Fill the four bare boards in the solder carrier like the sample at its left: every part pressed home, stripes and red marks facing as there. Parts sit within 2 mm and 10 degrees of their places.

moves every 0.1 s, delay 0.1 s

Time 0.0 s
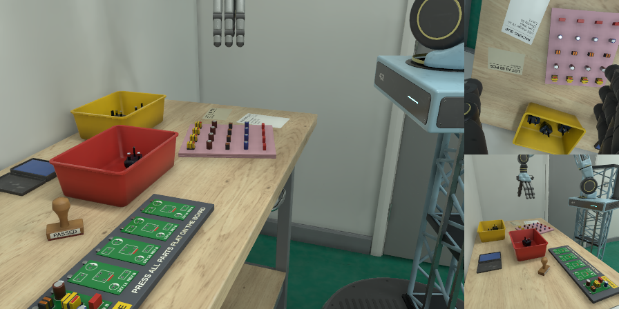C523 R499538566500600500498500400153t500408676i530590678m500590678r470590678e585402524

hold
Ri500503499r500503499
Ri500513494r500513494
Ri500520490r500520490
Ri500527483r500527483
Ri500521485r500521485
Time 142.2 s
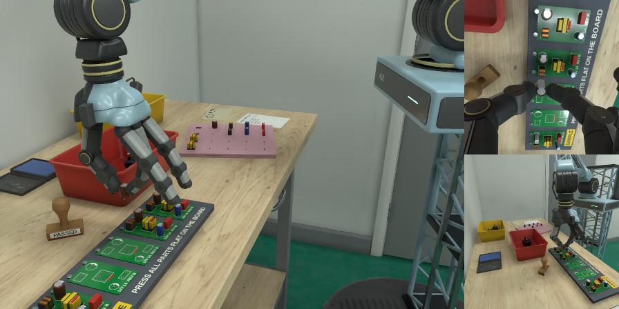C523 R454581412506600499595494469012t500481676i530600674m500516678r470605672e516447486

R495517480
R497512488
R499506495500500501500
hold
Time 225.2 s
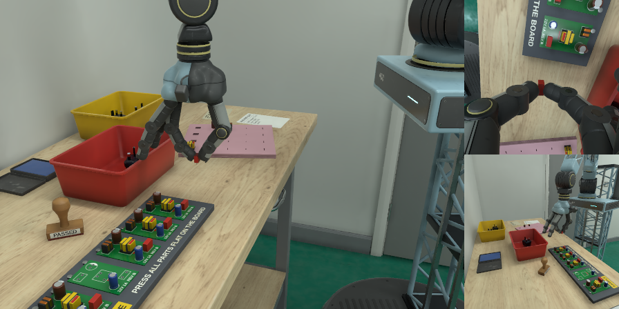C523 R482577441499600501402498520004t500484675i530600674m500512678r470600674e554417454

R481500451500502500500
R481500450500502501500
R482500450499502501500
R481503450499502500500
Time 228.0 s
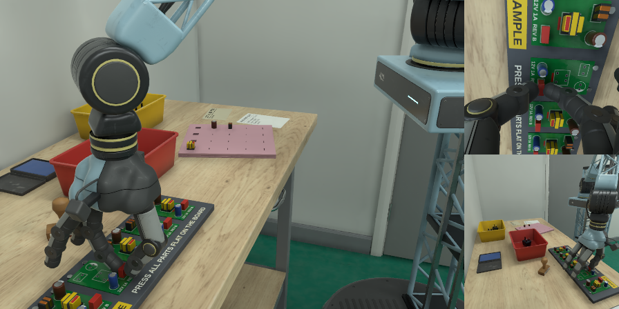C523 R460596382495600501405495531004t500484675i530600674m500512678r470600674e541450419

Rt500501500m500498500
Rt500499500m500501500
hold
R500500500t500499500
Rt500499500m500501500
Rt500497500m500503500
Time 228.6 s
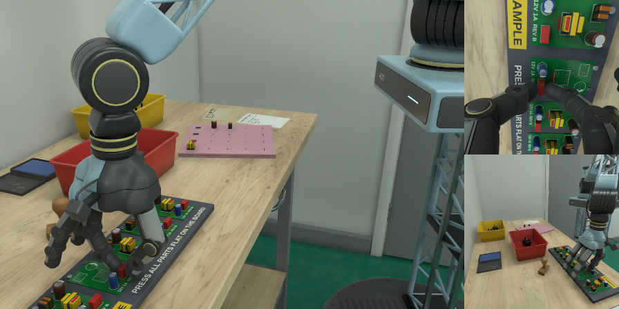C523 R460596382495600501405495531007t500483676i530600674m500513678r470600674e541450419

hold
Ri500507496m500503500r500507496
Ri500515491r500515490
Ri500516490r500516489
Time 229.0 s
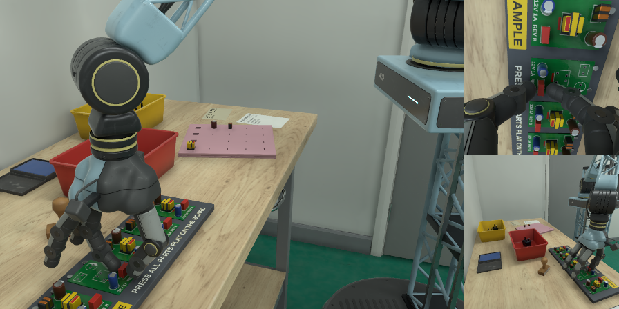C523 R460596382495600501405495531013t500480676i530604672m500517678r470604672e541450419

Ri500515489r500515490
R500499500i500510492r500510493
R500497501500501498500i500507494r500507495
R499496501499502497500
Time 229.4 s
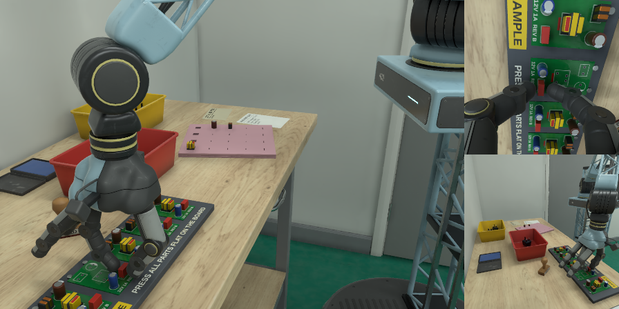C523 R460596382496600501405495531014t500480676i530621660m500517678r470622659e541450419

Ri500502498
R500499500r500502498
R501499500500500499500i500501499
R500499500
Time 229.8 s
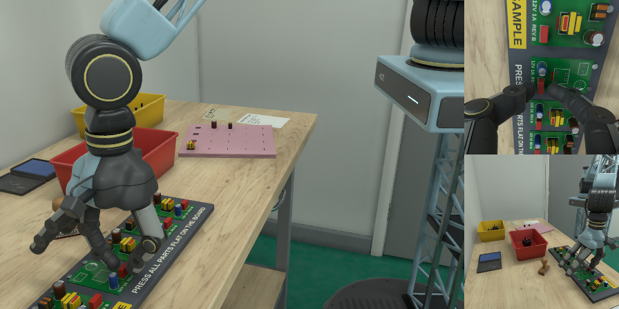C523 R460595382498600501405498532014t500480676i530624657m500517678r470623659e540450420

Rr500503497
Rt500501500m500498500r500502498
R500501500t500505500m500495500
R500502501m500495500
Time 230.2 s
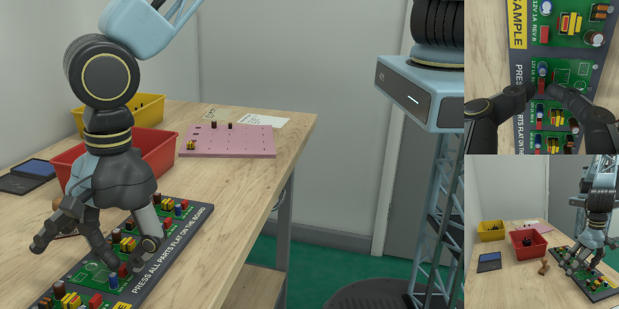C523 R460595382499600501405499532013t500481676i530624657m500516678r470622659e540450420

Rt500505500m500494500
Rt500502500m500494500
Rt500504498i500499501m500492496
Rt500512494i500495505m500480489r500499500
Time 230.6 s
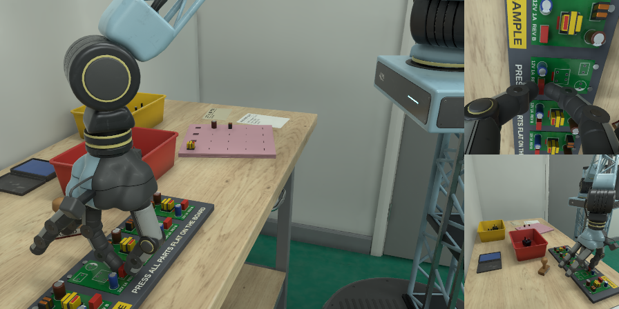C523 R460595382499600501405499532005t500484676i530624657m500512679r470622660e540450420

R500503500t500520490i500493506m500470482r500495504
R500507500t500522489i500492506m500469482r500493505
R500509500i500492506r500494504
R501509500t500518492i500492506m500473486r500497502
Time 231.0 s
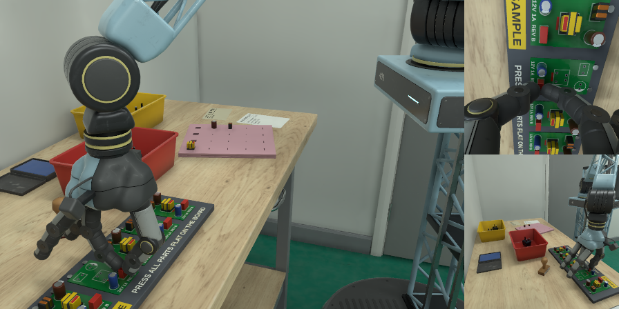C523 R460595382499600500405498532000t500486674i530616664m500509676r470611668e540450420

Ri500492505
Ri500492505m500472485r500502498
R501505500i500492505
R501500500i500492505
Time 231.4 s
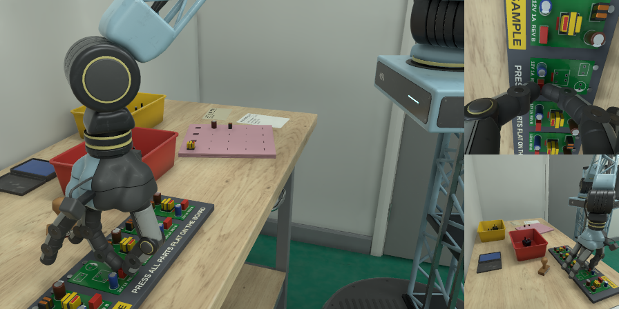C523 R460595382498600500405498532000t500486674i530607670m500510676r470605672e540450420

R501500500
Rt500516493m500475487
Rt500512495i500499500m500480491r500507495
Rt500508497i500502498m500486494r500509494
Rt500504499i500505497m500491497r500511493
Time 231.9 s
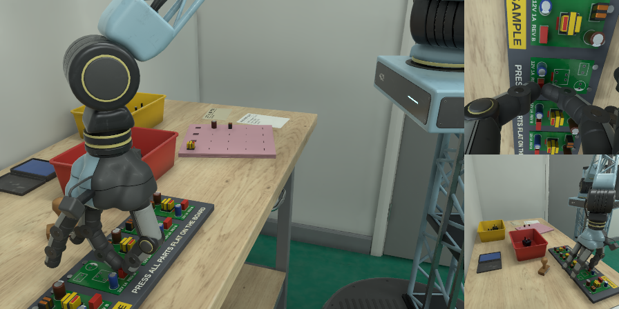C523 R460595382499600500405499532000t500487675i530600674m500510677r470603673e540450420

Rt500502499i500509495m500495498r500511492
R500500500i500510494r500510493
Ri500509494
Rt500503499i500507495r500502498
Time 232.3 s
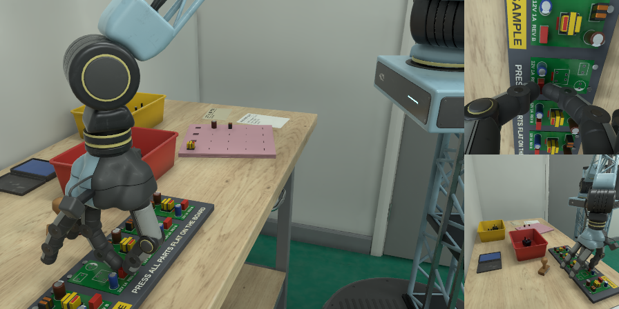C523 R460595382499600501405499532002t500486675i530608669m500511677r470614666e540450420

Rr500501499
hold
Ri500502499r500499500
R501500500
R501499500
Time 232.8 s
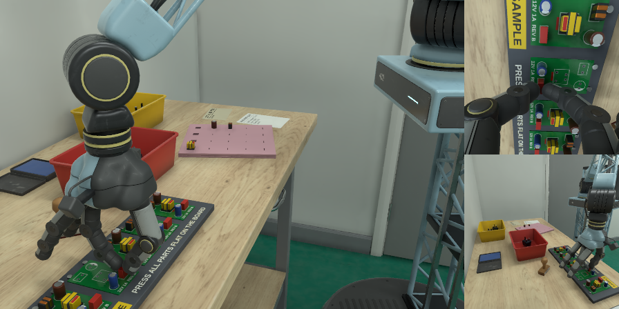C523 R460595382499600501405499532002t500485675i530615664m500511677r470616664e540450420

hold
Rm500493497r500501500
hold
hold
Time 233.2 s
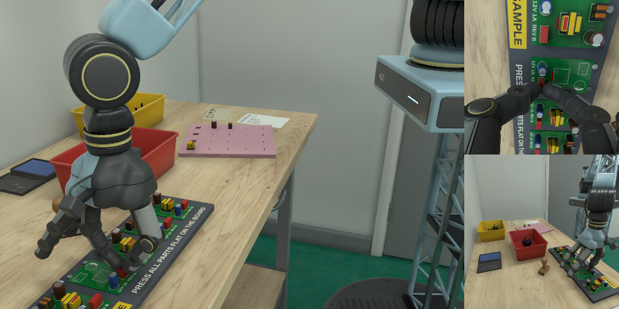C523 R460595382499600501405499532001t500486675i530616664m500511677r470616664e540450420

R500502501
R500504501
R500506500m500494498
R500509500
R501511500
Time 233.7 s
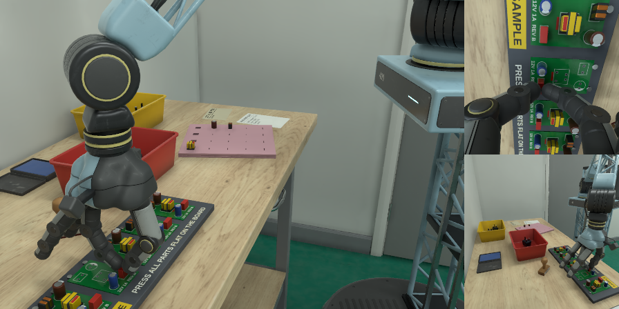C523 R460595382499600500405499532000t500486675i530616664m500510677r470616664e540450420

R501512500m500495499
hold
hold
R500505501
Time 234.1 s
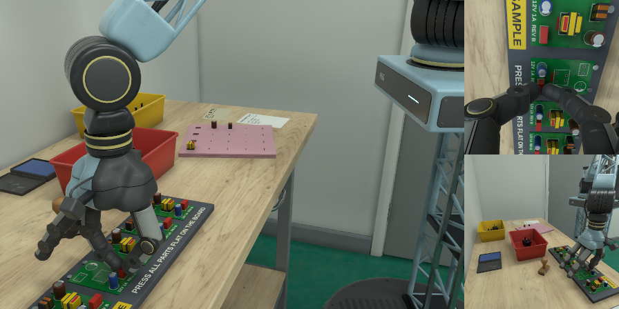C523 R460596382498600500405498532002t500486674i530616664m500511677r470616664e539450420

R500499501
R500495501t500505499i500499500m500491497r500499501
Rt500507498i500498501m500489496r500498501
Rt500507497i500498501m500488495
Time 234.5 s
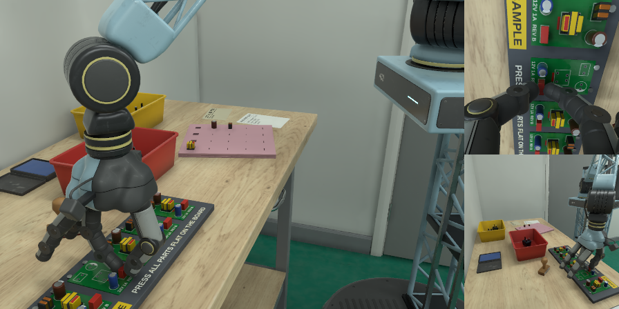C523 R460596382499600501405499532004t500485676i530615665m500512678r470616664e540450420

Rt500508496i500498502m500487494r500498501
Rt500509497i500497502m500486494r500497502
Rt500510496i500497502m500485493
R500498501i500497502m500483493r500497502
R500497501t500511495i500498502m500482492r500497502
hold
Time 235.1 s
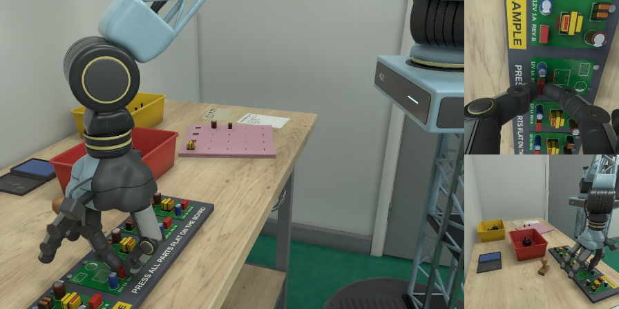C523 R460596382499600501405499532003t500485676i530611668m500511678r470611667e540450420

Rt500513494i500497502m500480490r500497502
Ri500499501m500479490r500497502
hold
Rt500506498m500489495r500498501
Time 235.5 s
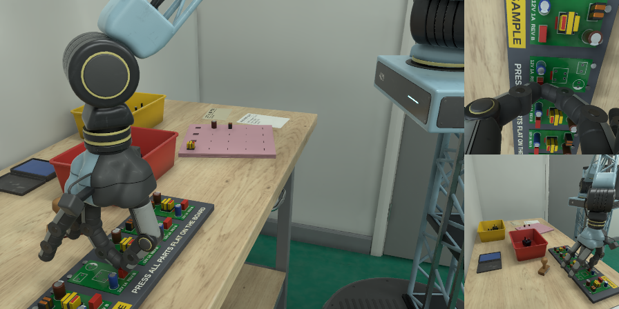C523 R459594382498600500405498533000t500489674i530609669m500506676r470608669e540450420

R501504500t500507498i500502498m500489495r500499500
R500506500t500497502i500515488m500503502r500518487
R500510500t500501502m500500502
R501512500m500504502
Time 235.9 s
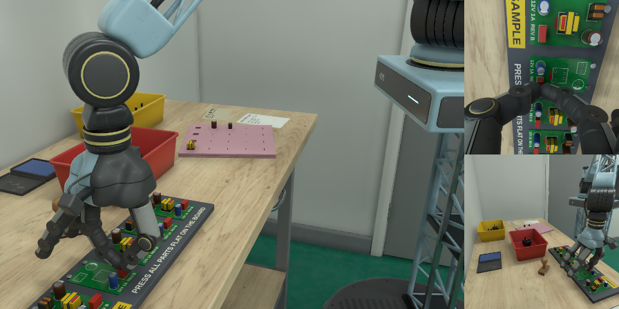C523 R459594382498600500405498532000t500488674i530618663m500507676r470617663e540450420

R501513501t500502499i500503497m500495498r500503497
R500515501t500501499i500498501r500499501
R500514501i500496504r500497503
R501510501i500495504r500495504
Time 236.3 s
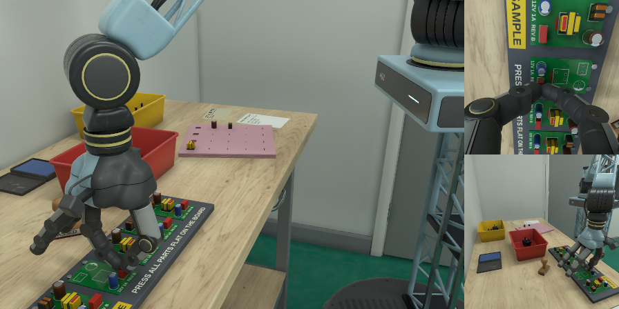C523 R459595382498600500405499532000t500489674i530622659m500508676r470624658e539450420

R501504501m500495499r500497502
R501501500i500497503r500498501e503500496
Rr500497502
Ri500498501
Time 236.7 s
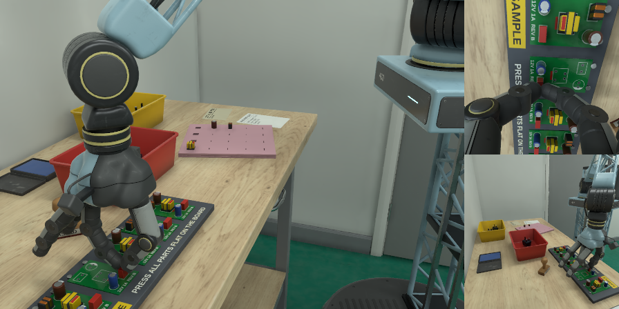C523 R459594382499600500405499532000t500488674i530618663m500508677r470619662e540450420

Ri500501499
Ri500501499
Ri500499500
R501505501
R501507501
R501509500
